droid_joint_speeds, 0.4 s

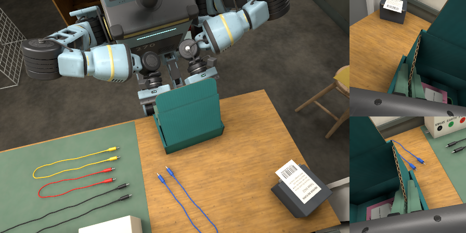R joints 152 24 -115 128 -131 84 121, 537 -97 124, 84 -8 -54, -14 -99 -7, 2. L joints 150 24 -111 127 50 -88 119, 537 96 130, 84 10 -54, 16 -98 7, 2. Torso joints 331. Base. Camera 892 -125 763, -49 11 -87, 32 94 -7

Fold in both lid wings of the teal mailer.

[-0.04, 0.02, -0.30, 0.28, -0.69, 0.09, 0.13, 1.00, -0.04, 0.03, -0.30, 0.28, -0.66, -0.07, 0.09, 1.00, 0.003, 0.000, 0.000, 0.000]
